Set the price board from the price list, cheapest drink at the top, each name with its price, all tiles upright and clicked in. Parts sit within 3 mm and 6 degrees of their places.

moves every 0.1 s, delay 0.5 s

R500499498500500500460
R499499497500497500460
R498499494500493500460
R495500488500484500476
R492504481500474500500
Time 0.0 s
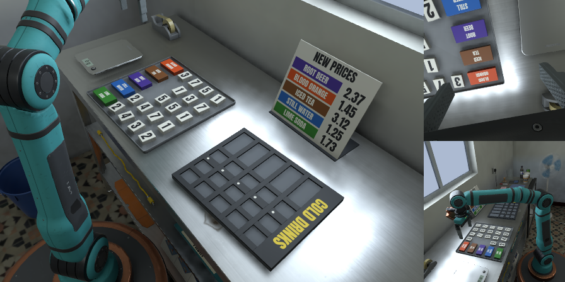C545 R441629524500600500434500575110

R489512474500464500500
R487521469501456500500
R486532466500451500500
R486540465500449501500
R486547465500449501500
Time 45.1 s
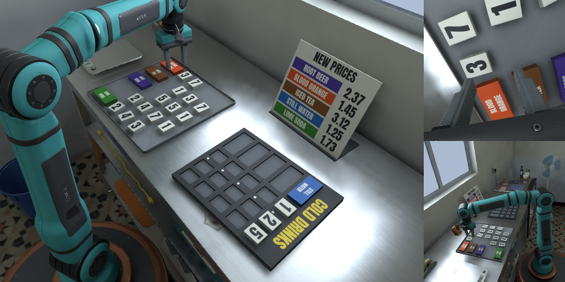C545 R471669517500600499418499443050

hold
hold
hold
R500499499
R500499498
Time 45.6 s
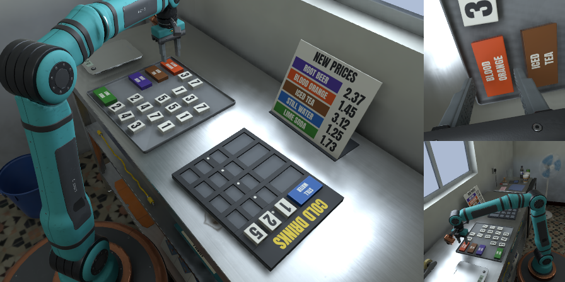C545 R467672529500600499424499435050

R501499497
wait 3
R499507498501500500505
R498515498
R498520498500499500500
R499519498
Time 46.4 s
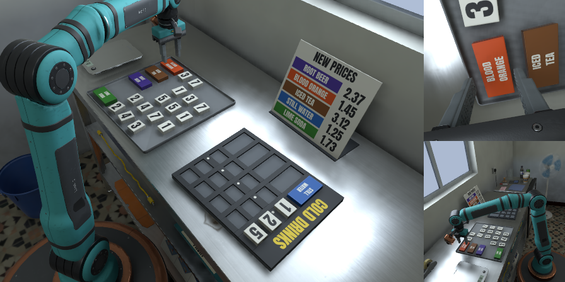C545 R467672528500600500424499435050

R500514499
R500509499
R500504499
hold
hold
hold
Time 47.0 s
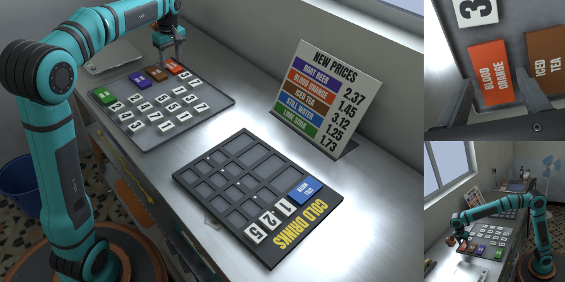C545 R467679528500600500424499435055

R500499498500500500460
R500499498500500500460
R500499499500500500460
R500499499500500500490
R500494499500500500490
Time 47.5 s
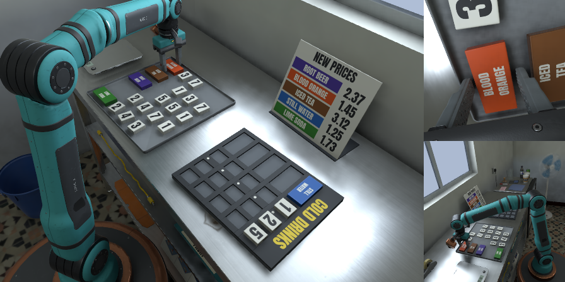C545 R467681528500600500424499435055

R500486499500500500490
R501476497501501500500
R502469494501502500500
R509468484500505500500
R518473472500509500500
R529482456500514500500
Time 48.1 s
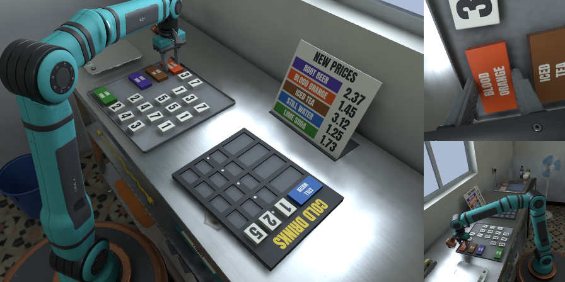C545 R467680528500600499424499435043

R538490441500519500500
R545496431500522499500
R548498426499524499500
R549499424499524499500
R549499424499525499500
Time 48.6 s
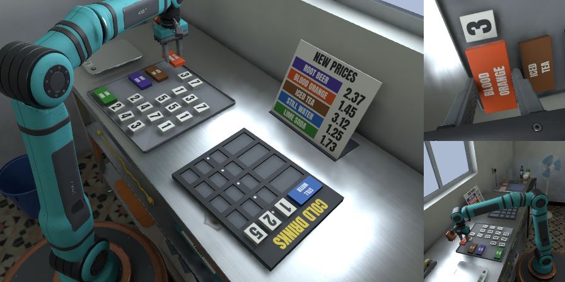C545 R472669520499600500418500442043

R549499424499525499500
R550499424500525499500
R550500424499525500500
R550499424499525499500
R549499424499525499500
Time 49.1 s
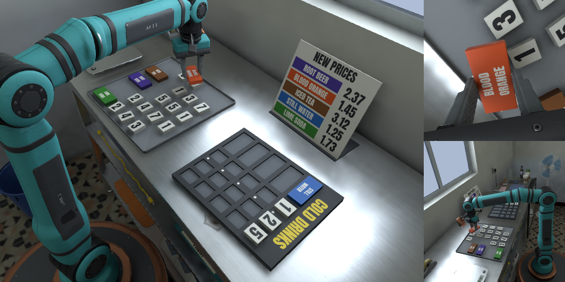C545 R492668489499600500403499474043

R549499424499524499500
R549499424499524499500
R550499425499524499500
R550499425499525499500
R550499424499525499500
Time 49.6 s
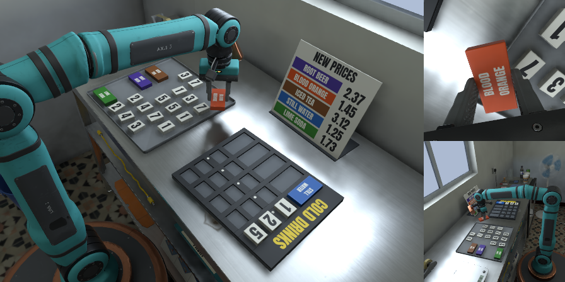C545 R514668456499600501401499512043

R549502425499525500500
R548505426499524500500
R543509434499521500500
R535512445498517499500
R525512462498512499500
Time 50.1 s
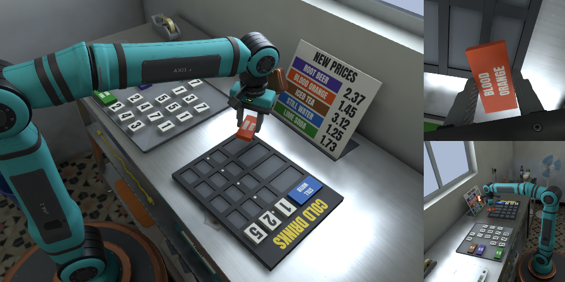C545 R535668424499600501412499548043

R514510478499507499500
R506506490499504499500
hold
R500500499
hold
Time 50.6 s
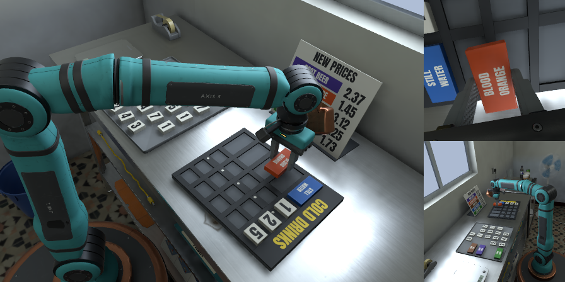C545 R553672397499600501430499571043

hold
hold
hold
R498498502
hold
hold
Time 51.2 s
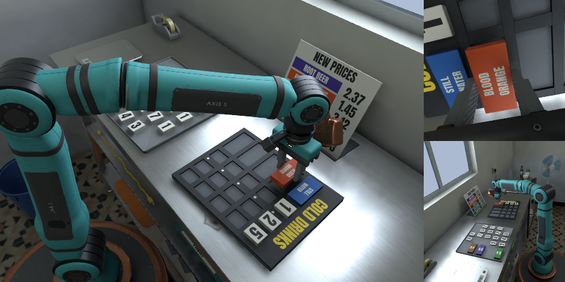C545 R554674394500600500433500574043

R498499500
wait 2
R499504500
R499509500
R499512500
R499511500
R499511500500499500500
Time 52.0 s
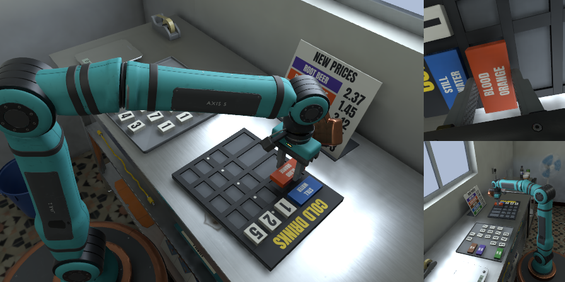C545 R554674395500600500433500574043

R498513500
R498513500
R498516500
R498517500500500501500
R498515500
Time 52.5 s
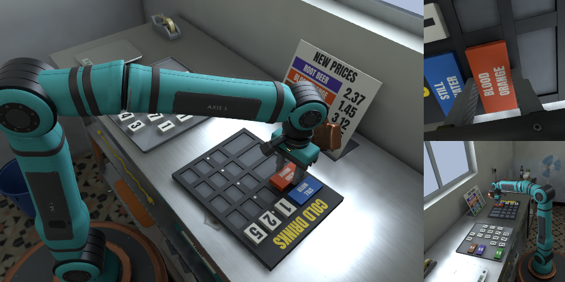C545 R554679395500600500432500574043

R499507500
R499500500
R498498500
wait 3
R498498500500500500510
R498498500500500500507
hold
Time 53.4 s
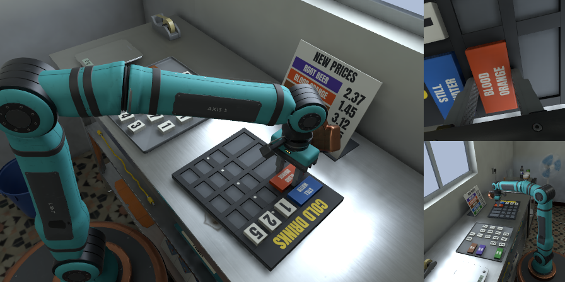C545 R554679394500600500432500573043

hold
R499494500
R499488500
R497480502500499500500
R494474503500498500500
R484474509500493500500
R471478516500486500500
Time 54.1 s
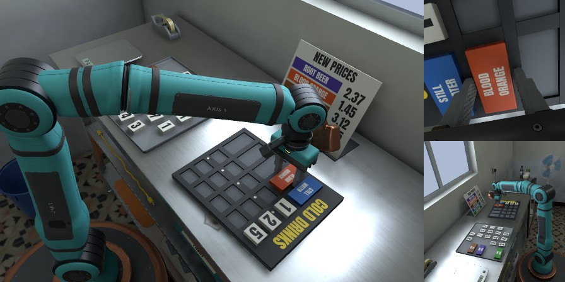C545 R554679394500600500432500574050

R454485527500477500500
R439491536500469500500
R428496542500464500500
R423498544500461500500
R421499545501460500500
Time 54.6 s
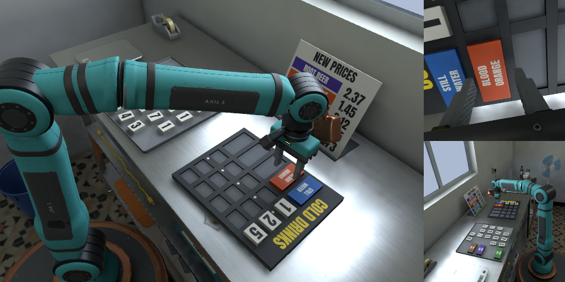C545 R551671396500600500429500570050

R421499546501460501500
R420499546501460501500
R421499546501460501500
R421501545501461501500
R423503544501462501500
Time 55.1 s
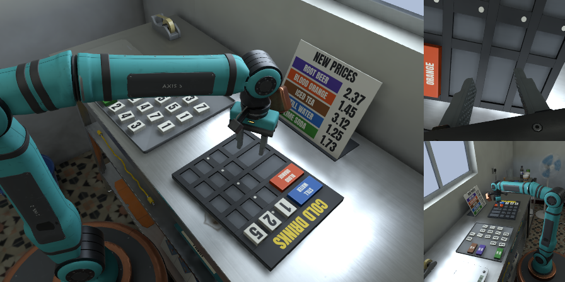C545 R524668413500600499404501528050

R431507540501466501500
R443508533501471501500
R460509523501479501500
R476507513501488501500
R488505506
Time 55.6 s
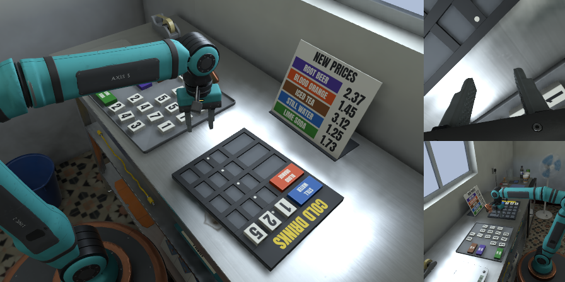C545 R490668433501600499405500468050

hold
hold
hold
hold
R500499500500499500500
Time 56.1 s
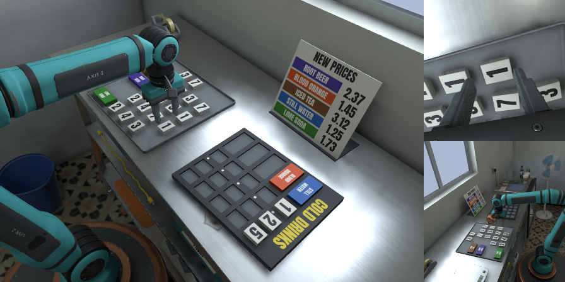C545 R471672445500600500422500438050

R500501500500499500507
R499508499
R499516498
R499520498
R500520499
R499515499
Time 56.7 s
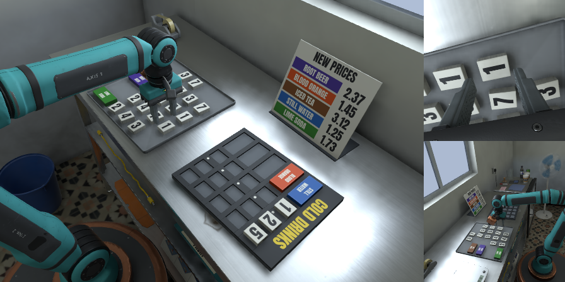C545 R470672445500600500423500437050

R499510499
hold
hold
hold
hold
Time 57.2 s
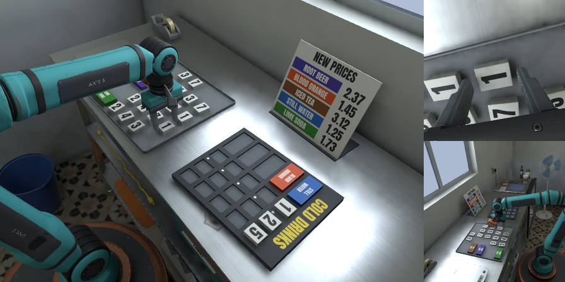C545 R470680445500600500423500437057

hold
hold
R500500499
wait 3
R499499499500500500460
R499499499500500500460
R500499500500500500460
R500499500500500500490
R500497500500500500490
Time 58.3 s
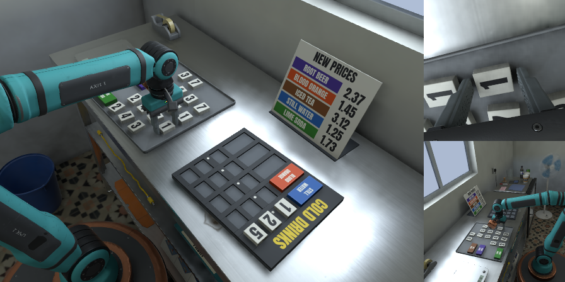C545 R470681445500600500423500437057

R499490499500500500490
R499482499
R502472497500502500500
R507468493500505500500
R517471483500511500500
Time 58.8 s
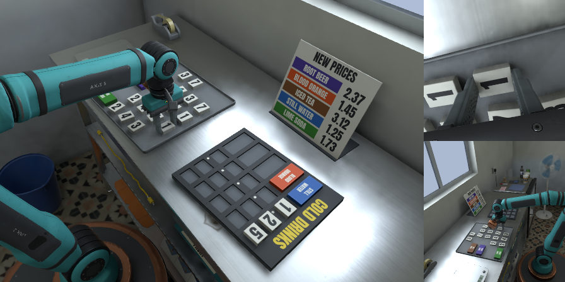C545 R470681445500600500423500437043

R529478473500518500500
R542487461500526500500
R552495452499533499500
R559499445499537499500
R563499442498539499500
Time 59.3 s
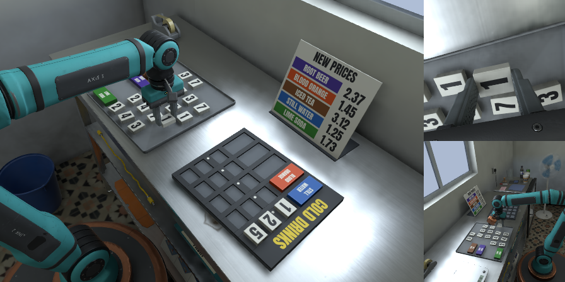C545 R473671443499600500419500441043

R564499440499540499500
R564500440499540499500
R564500440499540499500
R564501440498540499500
R564504441498539500500
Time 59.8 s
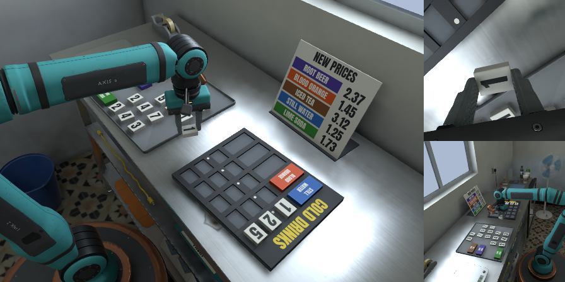C545 R495668423499600501401499485043

R561507443498538500500
R552511451499533499500
R541513461499526499500
R526511475499517499500
R514509486
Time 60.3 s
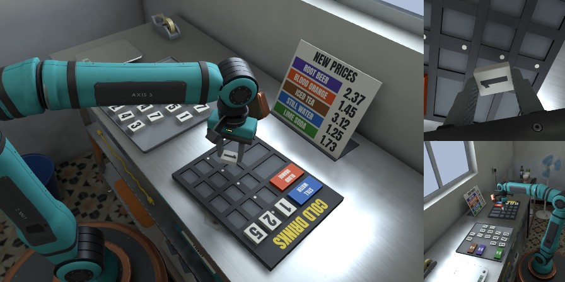C545 R523668397499600501410499544043

R505505495499504499500
hold
hold
hold
hold
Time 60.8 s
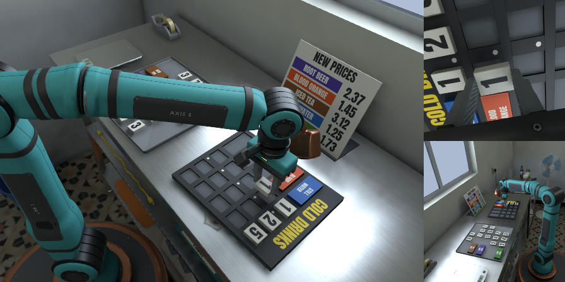C545 R539673381499600500432499573043

hold
R498499501
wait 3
R499503500
R499506500
R499509500
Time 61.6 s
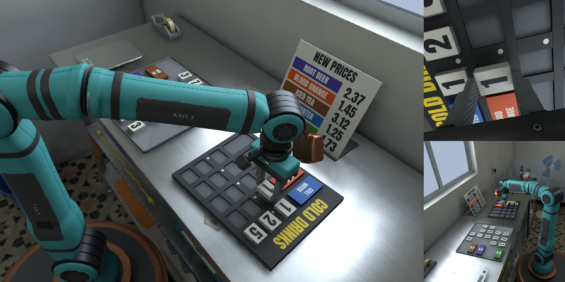C545 R540674381500600500433500574043

R498509500
R498511500
R499513500
R499514500
R498517500
hold
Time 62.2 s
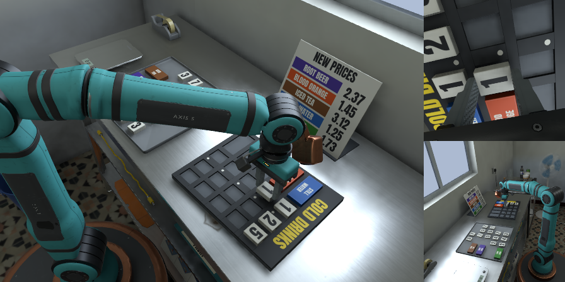C545 R540677381500600500433500574043

R498516500
R498508500
R498500500
R498498500
hold
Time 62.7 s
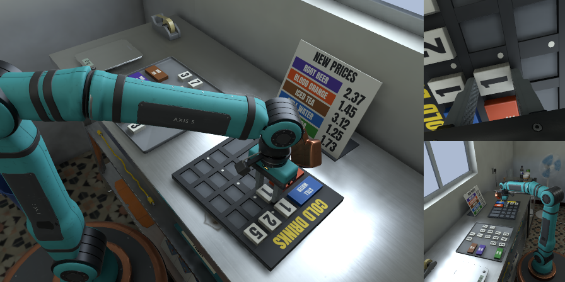C545 R540678381501600500433501574043

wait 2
R498498500500500501510
R498498500500500501507
hold
R499498500
R499495500
R499489500
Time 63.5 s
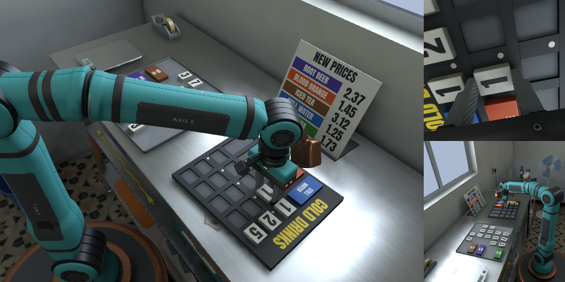C545 R540678381501600500433501574045

R497482502500499500500
R495476504500498500500
R487475511500494500500
R476480521500489500500
R463486535500482500500
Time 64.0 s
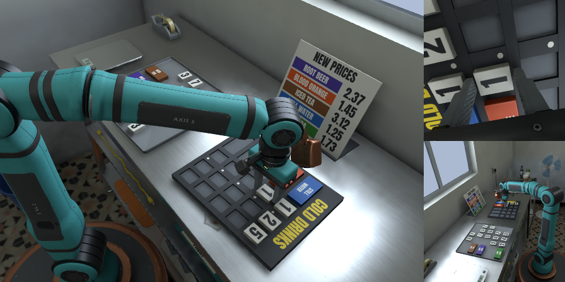C545 R540678381500600500433500574050

R451493547500477500500
R442496554501472500500
R438498558501470500500
R436499559501470500500
R436499560501470500500
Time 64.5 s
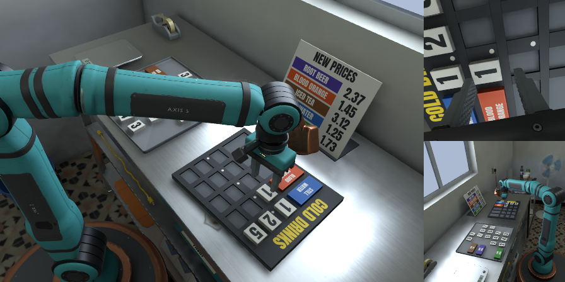C545 R535669386500600500426500568050

R436499560501470501500
R437499560501469501500
R437500559501469501500
R438500558501470501500
R439499557501471501500
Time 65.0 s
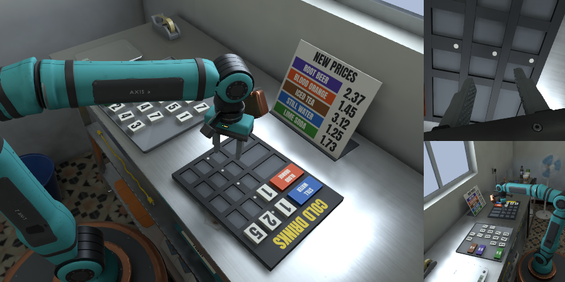C545 R510668410500600499405501531050

R441500556501472501500
R441500555501472501500
R441502555501472501500
R443505553501473501500
R452508546501477501500
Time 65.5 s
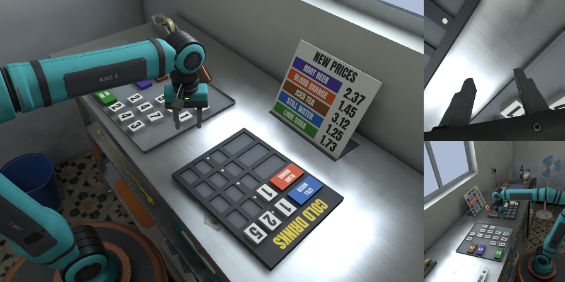C545 R483668436501600499401500486050

R463509535501482501500
R477508521501489501500
R487506511
R495503504501498501500
hold
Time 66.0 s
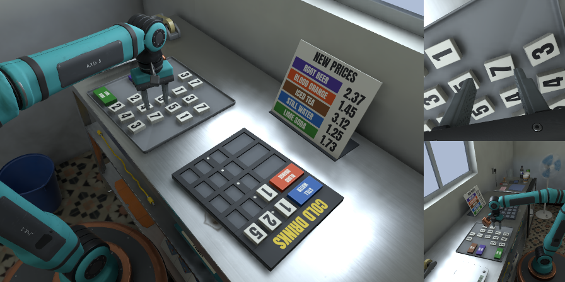C545 R459669460501600499415500447050

hold
hold
hold
hold
R500499499
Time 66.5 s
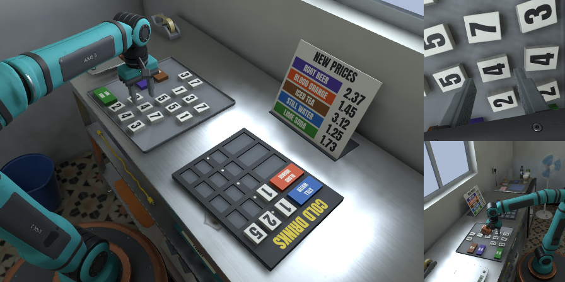C545 R451672468500600500423500436050

hold
R500499498
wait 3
R499507499500500500507
R499516499
R499521499
R499520499
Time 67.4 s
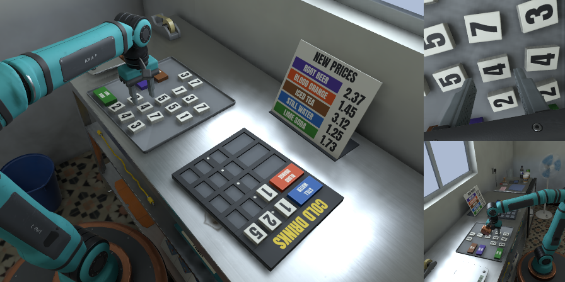C545 R451672468500600500423500436050

R499515500
R499510499
hold
hold
hold
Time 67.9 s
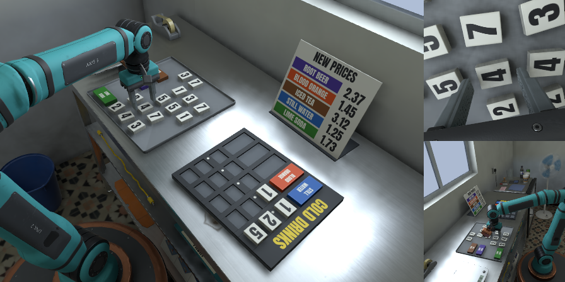C545 R451678468500600500423500436057

R500499500500500500460
R500499500500500500460
R500499499500500500460
R499499499500500500490
R499498499500500500490
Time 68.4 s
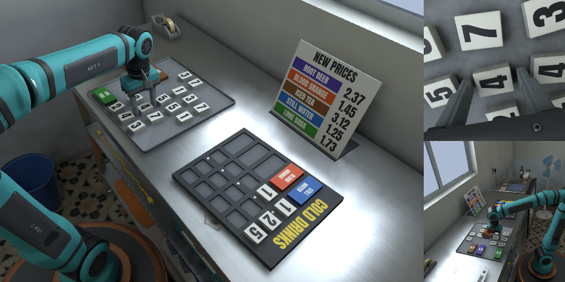C545 R451681468500600500423500436057

R499490499500500500490
R500482499
R502472497500501500500
R506468492500503500500
R515471481500508500500
R525478468500514500500
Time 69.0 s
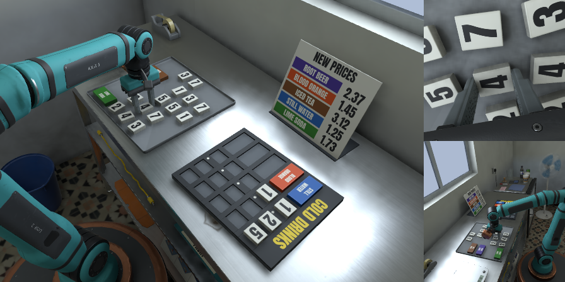C545 R451680468499600500423499436043

R536487455500521499500
R544494446500525499500
R548498441499527499500
R549500440499527499500
R549500440499527499500
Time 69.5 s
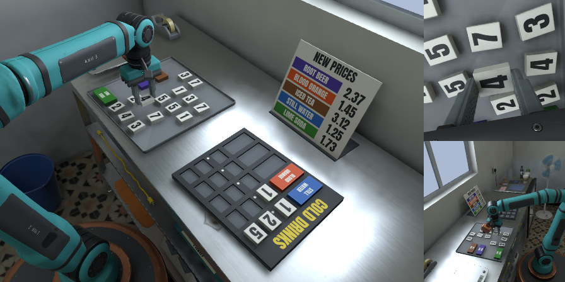C545 R455669462499600500418499442043

R548500440499527499500
R548500440499527499500
R548500439498527499500
R550500438498527499500
R552500436498529499500
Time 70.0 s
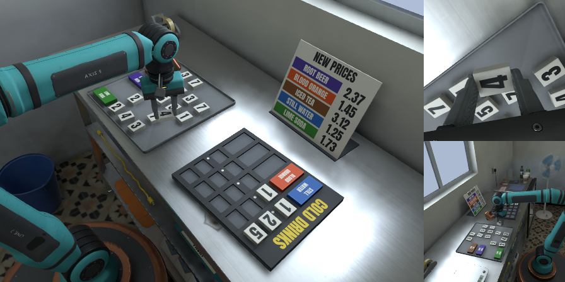C545 R475668438499600501402499478043

R554500434499530499500
R555500433499531500500
R555501432499530500500
R554504433498530500500
R551508437498528499500
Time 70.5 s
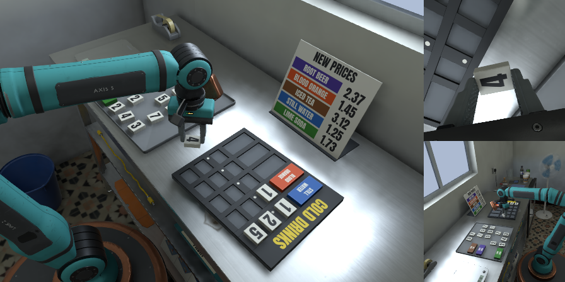C545 R497668412499600501402499519043

R543511446498524499500
R533513458499518499500
R520512474499511499500
R510509487499506500500
hold
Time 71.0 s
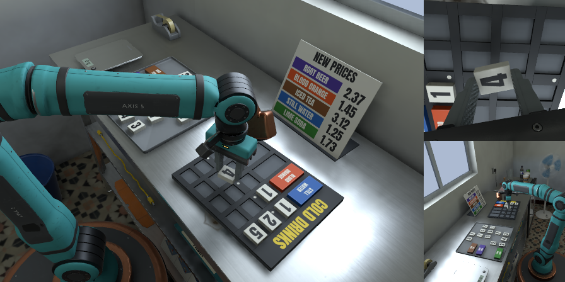C545 R520669383499600501420499561043

R501501499
R500500500500500499500
R499499500
hold
R498499500
